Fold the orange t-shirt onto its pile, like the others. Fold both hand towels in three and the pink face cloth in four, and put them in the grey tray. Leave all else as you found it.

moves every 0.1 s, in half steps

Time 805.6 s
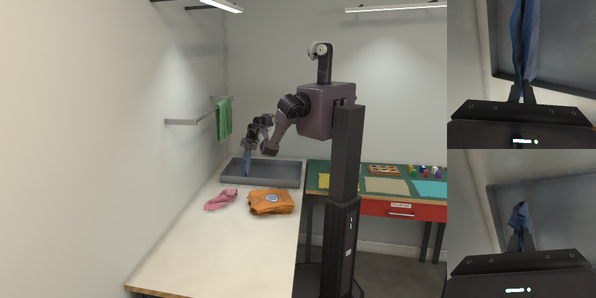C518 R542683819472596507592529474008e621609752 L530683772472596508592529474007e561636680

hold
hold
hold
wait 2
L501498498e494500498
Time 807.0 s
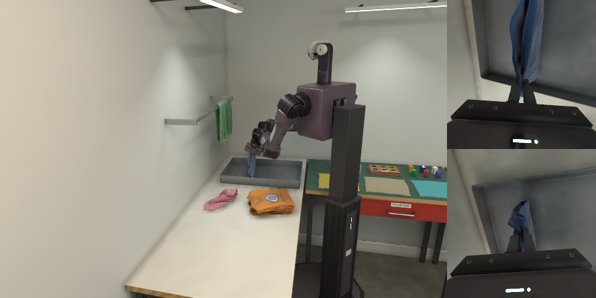C518 R551692817471595508592530475008e627621746 L538692770471595507592530475007e562638677

R535524489 L533524489
R535524489503500502500 L533524489
R533526489 L535526489500498503500
R533526489500498503500 L534526487
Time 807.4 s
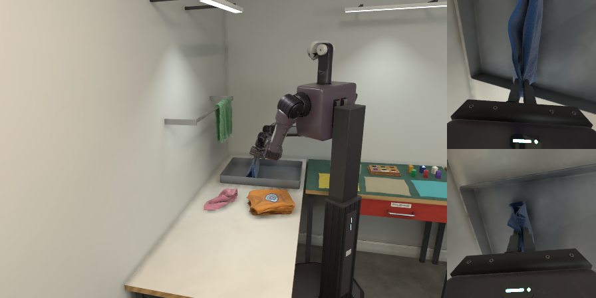C518 R559698815469595509591532476008e633629741 L545698768469595508591532476007e564640674

R534524490 L533526489502500504500
R535526489500500503500 L533526489
R533526489502500504500 L531526488500500503500
R533526489502500504500e510514483 L531526491500500503500
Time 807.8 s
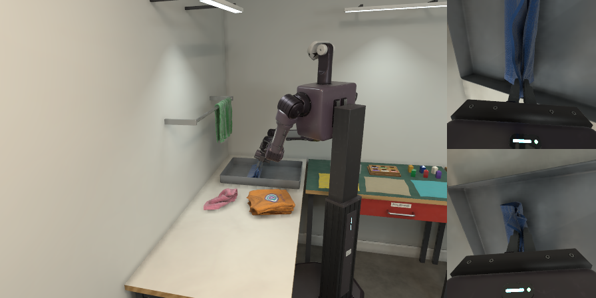C518 R566704813467594509591534476008e637634737 L552704766467594509591535475007e566641673

R533526489502500504500 L533528489
R531528488 L533528489500500503500
R531528491500500503500 L531526491502500504500
R531528491502500504500e522512496 L531526491
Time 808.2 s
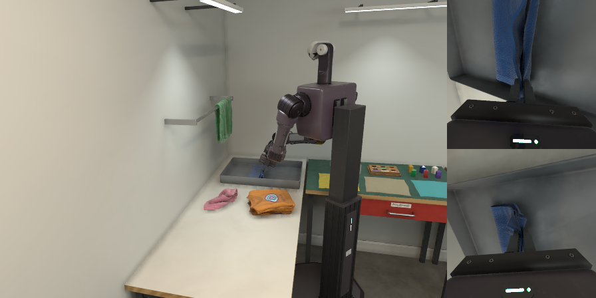C518 R573710811465593510590537476008e640637732 L559710764465593510590537476007e569641673

R531528491e522512496 L530528489500500503500
R531528491500500503500 L530530489502500504500
R529528491499500504500 L527528490
R521522491502500504500 L524522490500500503500
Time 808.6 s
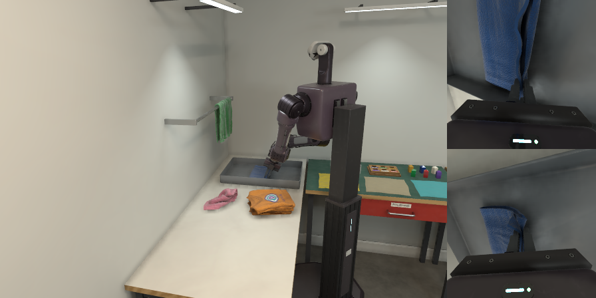C518 R579717810463592510589539476008e645640730 L566717763463592510589538476007e573642673

R516516492 L517514493
L508506496
R504500498
hold
